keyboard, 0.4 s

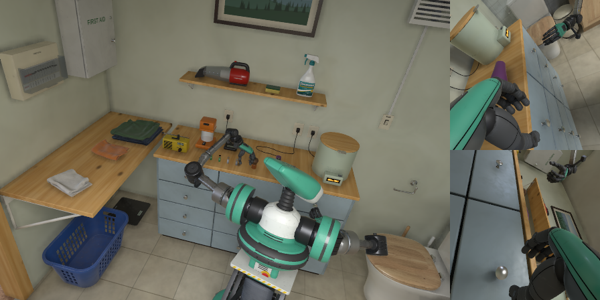R 708 1266 1393, 22 5 97, -84 -50 22, 55, tips 15 11 124, 21 82 126, 4 82 125, -13 82 122, -28 84 109. L 229 1006 1519, 0 100 1, -100 0 -6, 44, tips 15 -18 125, 21 -76 125, 4 -76 125, -12 -77 121, -28 -78 109. Base. Camera 2011, 5 52 85, 99 -10 0

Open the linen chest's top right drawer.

R> d3 f1 w31 L> x1
